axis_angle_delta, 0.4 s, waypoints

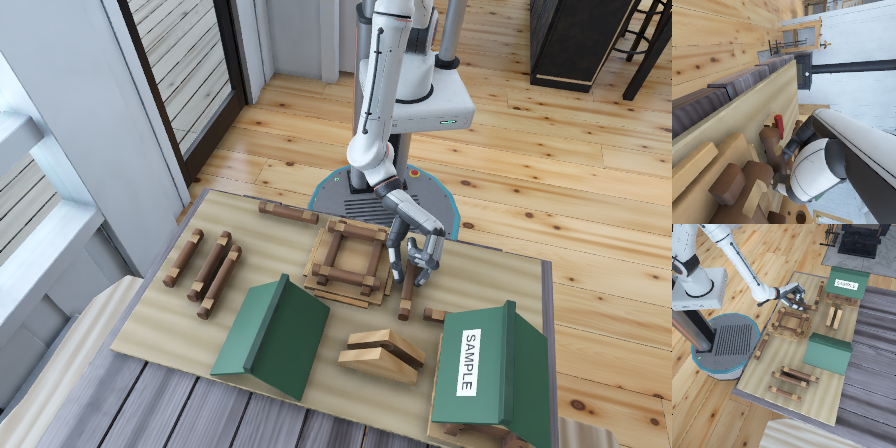R 664 -101 36, 71 -24 -66, 33 94 1, 8, tips 22 44 176, 22 86 178, 9 62 105, -14 57 94, -30 55 85. Base. Camera 1177 -322 872, -63 7 -77, 10 99 0

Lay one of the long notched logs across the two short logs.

position: -0.1 0.0 1.4; gripper: 0.0; thumb: 0.1 1.3 -0.3; index: 0.2 -1.2 -0.4; middle: 0.0 0.0 -0.9; ring: 0.0 0.0 -0.7; little: 0.1 0.1 -0.7
base: 0.0 0.0 0.0
